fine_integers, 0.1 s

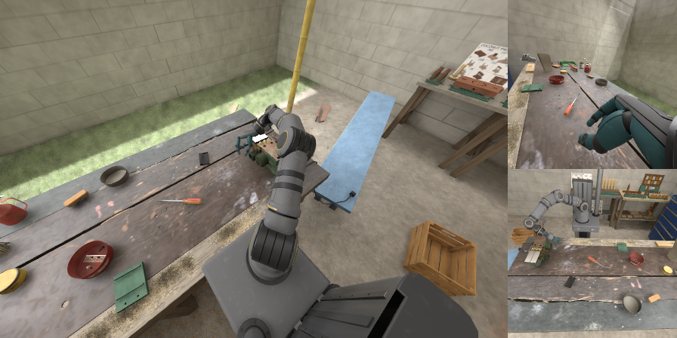R 448 -180 1005, -38 51 -77, 76 65 6, 8, tips 13 25 104, 13 54 105, 5 36 62. Base. Head -38 52. Camera -4 111 1559, 49 -39 -78, -62 -78 0
44829,-17997,100533,-10243,-22882,-4369,795,1268,2472,10429,1304,5408,10516,535,3646,6248,0,0,0,-6690,8994

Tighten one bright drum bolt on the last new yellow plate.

44838,-17998,100533,-10246,-22870,-4358,811,1273,2444,10432,1293,5453,10524,531,3638,6224,-3243,2,6,-6675,8993
